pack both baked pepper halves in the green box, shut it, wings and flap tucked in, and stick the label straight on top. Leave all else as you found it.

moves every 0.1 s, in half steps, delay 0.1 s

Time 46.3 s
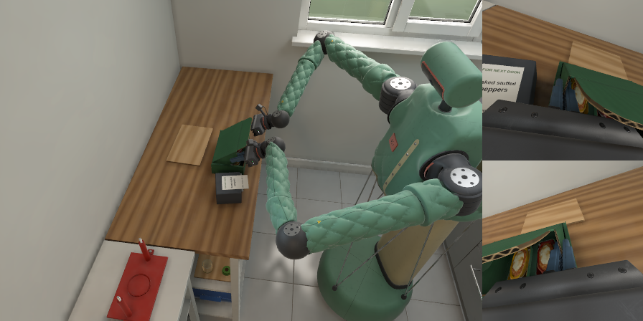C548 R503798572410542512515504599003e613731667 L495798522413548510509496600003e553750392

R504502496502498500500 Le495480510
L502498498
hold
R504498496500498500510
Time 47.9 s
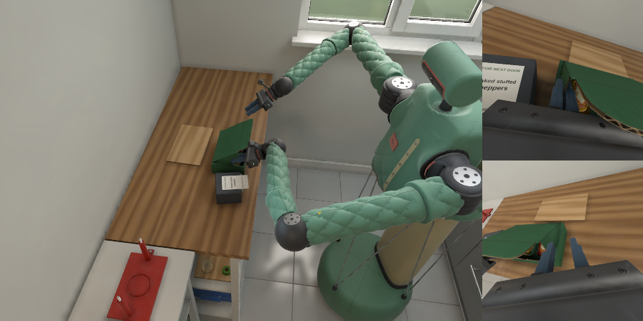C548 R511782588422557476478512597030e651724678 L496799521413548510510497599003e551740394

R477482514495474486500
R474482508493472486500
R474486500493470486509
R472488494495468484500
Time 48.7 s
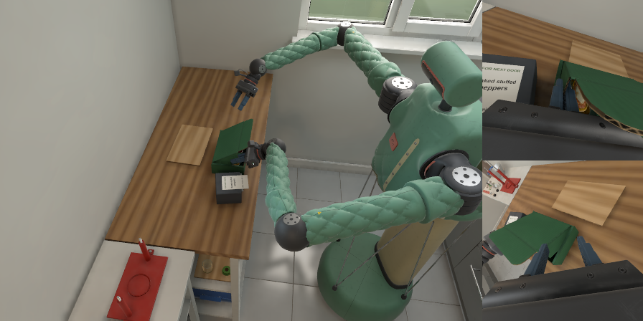C548 R498778589454567442443528577064e639724676 L496799521413548510510497599003e551740394

R467500460493466484509e398502469
R469506454493468484500
R469508450495468484508
R470514446495466482500
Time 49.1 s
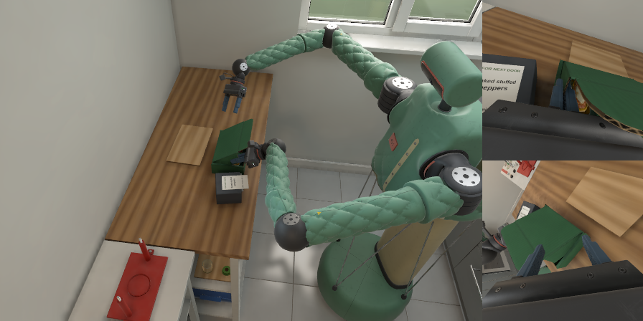C548 R490779581479567429430540559081e621724671 L496799521413548510510497599003e551741393

R472514444493466482505
R474516440493468484500
R477520433495468484503e393518431
R481522429495468484500e390516423
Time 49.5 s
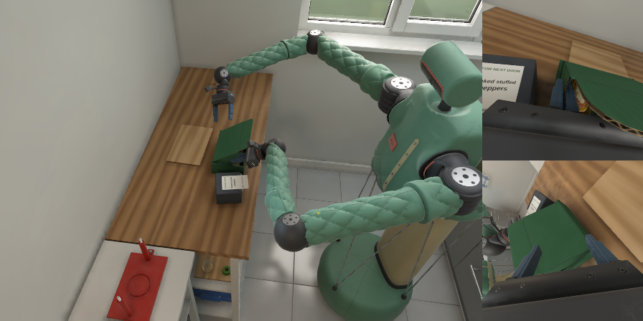C548 R483783569506564424424552538090e600727661 L496799521413548510510497599003e551740394

R483524427495468484500
R485526423493466484500
R493532428495470486500
R508540445497478490500
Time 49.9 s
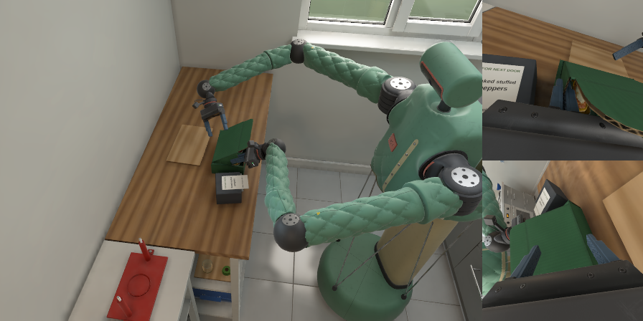C548 R479789553532558425424562516090e579731646 L496799521413548510510497599003e551741394

R522540468498488494500e463524460
R527536486e487520483
R522522495
R514512497
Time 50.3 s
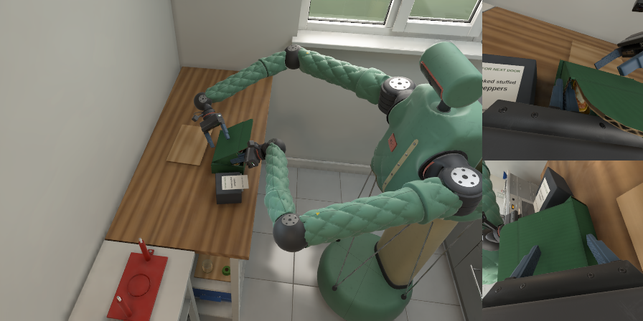C548 R483798547540556427425566509090e573735639 L496799521413548510510497599003e551740394

hold
hold
L502496498500500500510
L510492497500500500513
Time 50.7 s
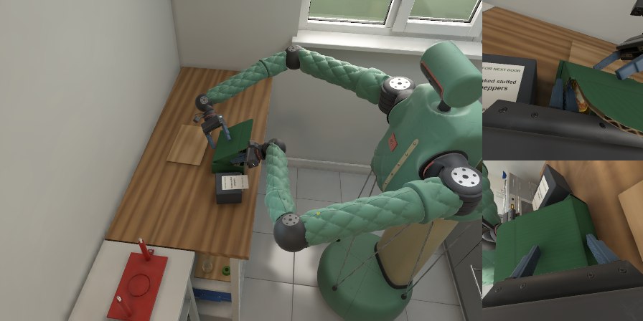C548 R483799547540556427425566509090e573736640 L496799521413548510510497599003e551740394

L538476493
L570460491502500500509e501492492
L588450490e500482494
L594448492
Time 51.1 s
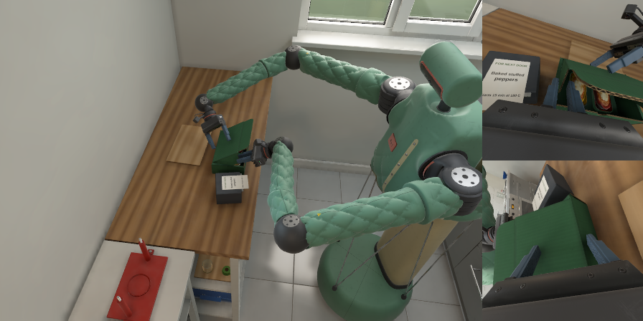C548 R483799547540556427425566509090e573736640 L505794520413548511510497599017e551739392

L596448495498500496500
R502498500 L588456500497500488500e497486510
L565478510496500476500
R502500500500500502500 L542496521498500468504
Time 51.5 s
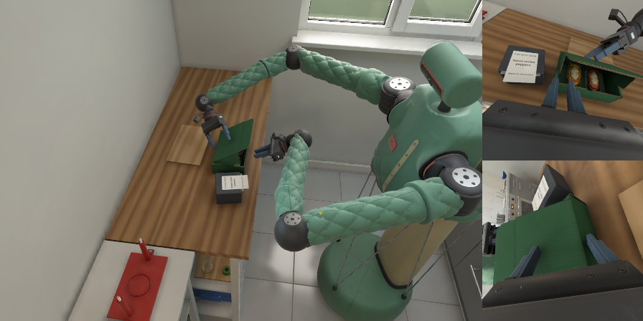C548 R483799547540556427425566509090e574737640 L524784519416553510510498599017e551735391

R504500498500500504500 L526508524498500464500
R504502498 L522508525495500462509
R504502498502498506500 L520508523495500462500
R506502498503498508500 L520508525496502464505e496512526
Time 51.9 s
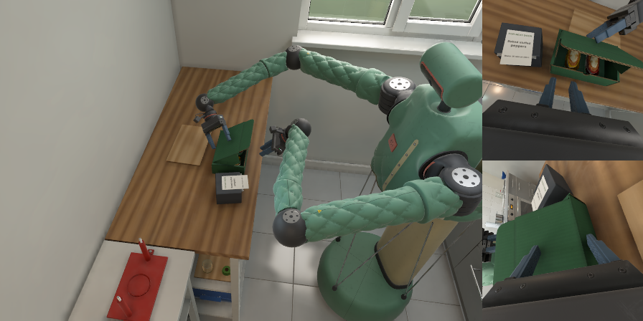C548 R483799547539556427424565509090e574737640 L529786524433574508510498599026e550736395

R506502498501500508500 L518506525496502464500e496512526
R506504498501500508500 L516504523496502464506e496514528
R506506498503500508500 L514506523498500464500e496518532
R504506498503500508500 L510506523498500464505e496520534
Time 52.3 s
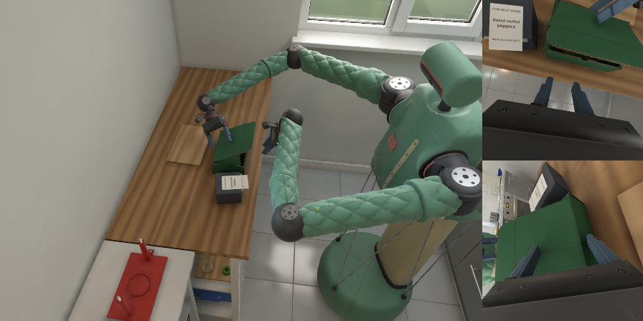C548 R484800547537559428421561509090e575736641 L533788530454589506511499599037e549738401

R504506498501500510500 L508504524495502462500e498528532
R506508498501500510500 L508504524495502462505e499530538
R506506500503500508500 L506502524498502464500e499526540
R504506500502500506500 L502502522498500464500
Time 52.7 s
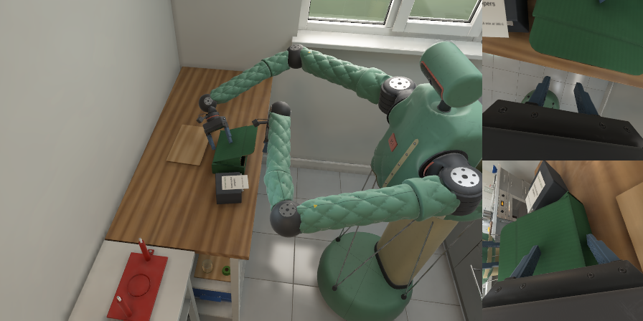C548 R484802547534561428418557510090e576736642 L534790535481598502511500599047e549742407

R502504498500500506500 L500502522496500464500
R504506498500500506500 L498502522496502464503
R504504500 L498500522496502466500
R504502500502500504500 L495500518496500468500
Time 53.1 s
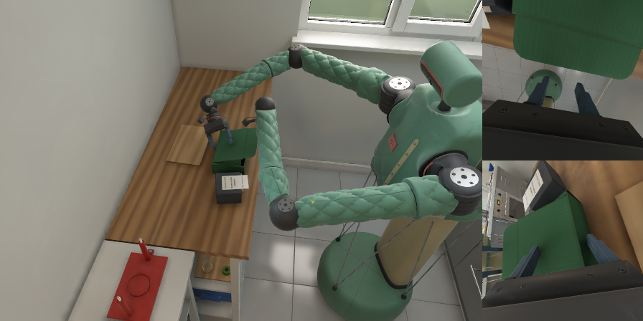C548 R485803547532562428417554510090e577737643 L533791540507600499512500599050e549746415

L497498514498500474500
L497498508499500484500
R502498498 L500498504499500492500
hold
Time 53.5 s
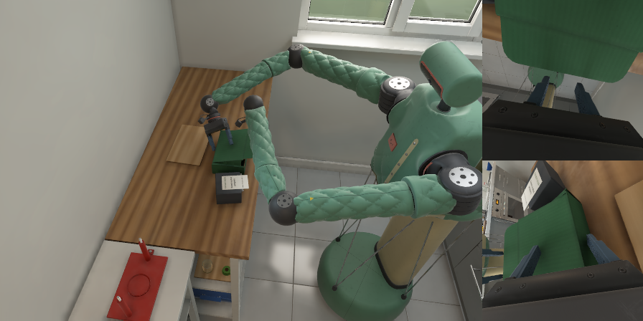C548 R485804547531563429416554510090e577737643 L532791544524597497512500599050e549749422

hold
L492500499
L482506499
R502498498500500500500 L484510499
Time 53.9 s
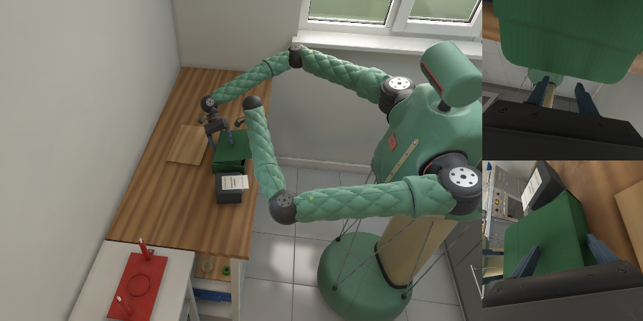C548 R485804547531563429416554510090e577737643 L531792544524597497512500599050e549749423

R502496498500500498500 L492512501500500502500
R500492498500500494500 L498516500
R498490498499500488500 L500518498500500504500
R498488498499500482500 L496520498501500508500
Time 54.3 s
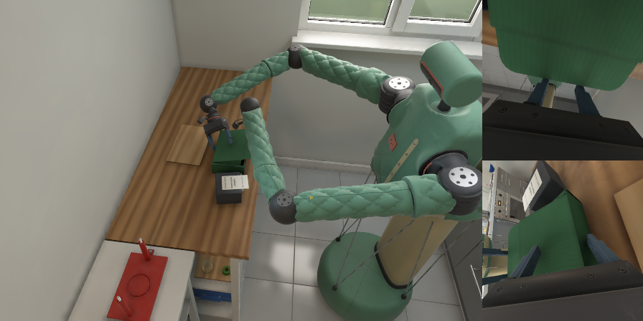C548 R484804547533561428418556510091e577737643 L529795544524597497512500599051e549750424

R498486498499500480500 L492520499503500510500
R502488498499498482500 L484518499503500512500
R504488496497498486500e474506472 L478516500503500516500
R508488495497498488500 L466512500503500520500
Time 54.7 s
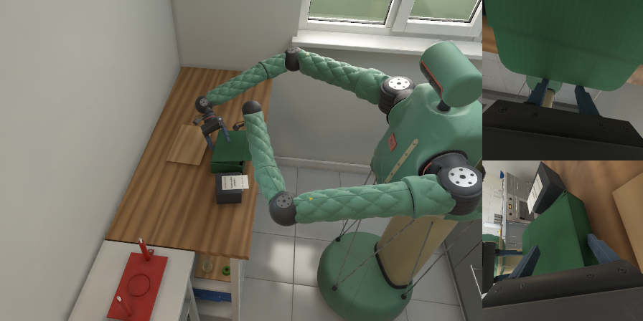C548 R482802548540556428425566510093e573738639 L527800544517598498512500599050e550751423

R512488493497498488500 L456510501502500524500
R512490493499498488500 L450506501504500526500
L452504503504502528500
L454500503504502528500
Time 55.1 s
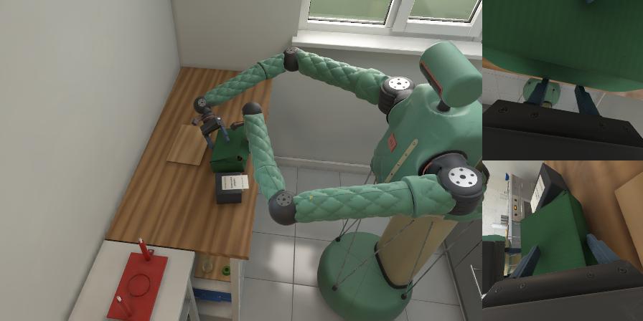C548 R482802547543554427429570509091e572737638 L519802545502600500512500599051e549749423

R506494498 L458498503504500528500
R508498497500500502500 L474498502503500522500
R508504497501500508500 L490496499501500516500
R510508497501500512500 L498494500501500512500
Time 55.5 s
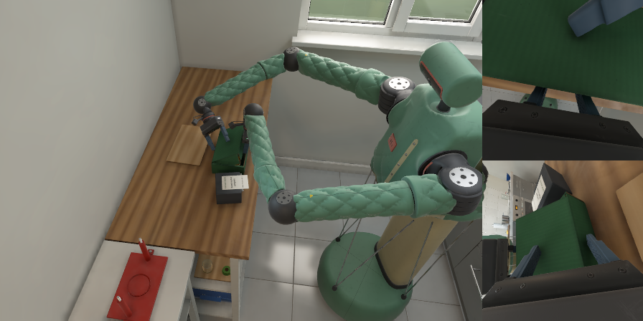C548 R482801547543553427429569509090e572737638 L512803546485599502512500599050e549746422

R510510497501500514500 L500494500501500512500
R508512497503498514500 L502494498501500512500
R508512497503498512500 L502494498503500510500
R506506498503500508500 L502496498502502506500
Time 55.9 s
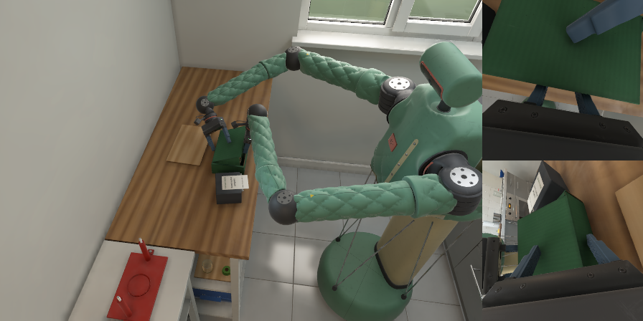C548 R483803547538557428423563509090e574738640 L512803546478598502512500599050e549745421

hold
L500496500500500502500
R506500498
hold
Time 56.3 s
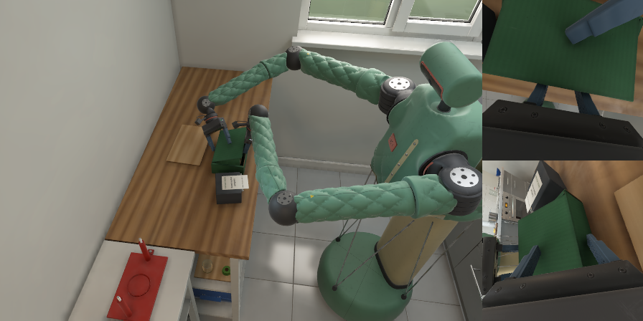C548 R483804547537559428422561510090e574738641 L512803546476597503512500599050e549745420

L504494498
R506502498500500504500 L520486495
R506504498 L536478492498502502500
R508506497502500506500 L539478479490508507500
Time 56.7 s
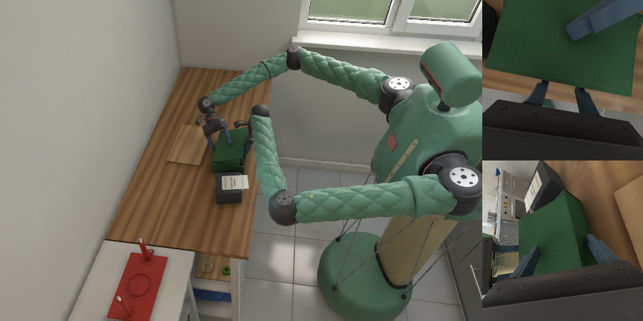C548 R484804547536559428421560510090e575738641 L514802546476597503513500599050e549745419

R506508498503500508500 L532484468483514513500
R506512498501500508500 L521492458477520518500
R506514498501498508500 L511496457475522518497
R504514500 L507500457475522518500
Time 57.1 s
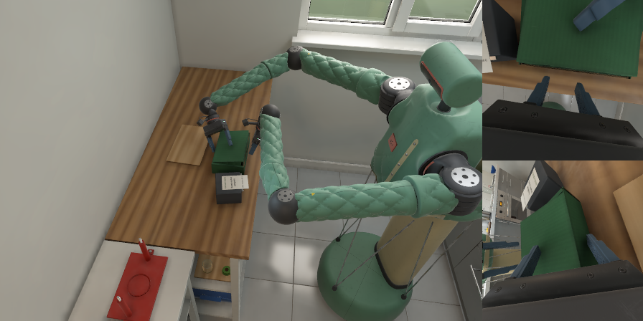C548 R484806547533561428418557510090e576738642 L519800539466594494523514596050e548739417

R504514498502500504500 L505500458475522518500
R504512498 L505500458475522518500
R504510498e489506487 L505498458475522518497
R504508500 L505498458475520518500
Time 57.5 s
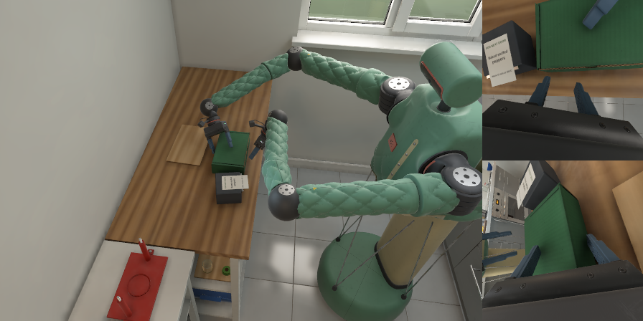C548 R484809547532562428417555510090e576739642 L520800530452586485535535587044e547730415

R502502500 L505498458475520518497
R498484500 L505498460475522518500
R494462500500500502494 L505498462475522518500
R492436507503500508500 L505496462475522518500
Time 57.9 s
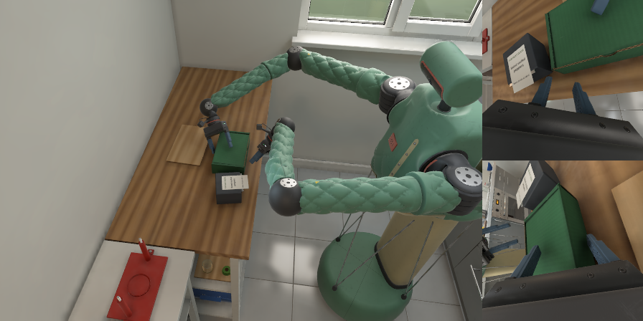C548 R484808547532562428417555510090e576739642 L520801522438576479542555573041e547722413

R497426514507498514482e505468508 L507496461475520518496
R508436524511498521500 L507496461475520518500
R520458531514496529487 L507498461475522518497
R524470534514496533500 L505496462475522518500
